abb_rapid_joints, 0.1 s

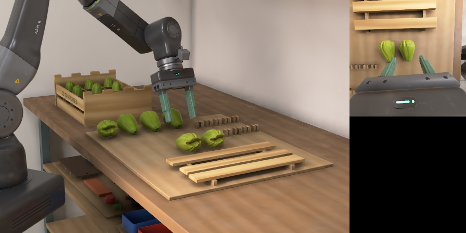R joints 33 31 97 -28 56 108, 354 -367 96, -23 -32 -92, -83 56 0, 64. Torso joints 381. Camera -1004 -939 505, 88 38 -27, 40 -92 1
MoveAbsJ [33.2,30.7,97.0,-28.4,56.4,107.9], vmax, fine, tool0;
g_MoveTo 63.9;
Set_torso [381.1];

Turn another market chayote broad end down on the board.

MoveAbsJ [32.7,34.0,100.4,-37.0,52.9,115.8], vmax, fine, tool0;
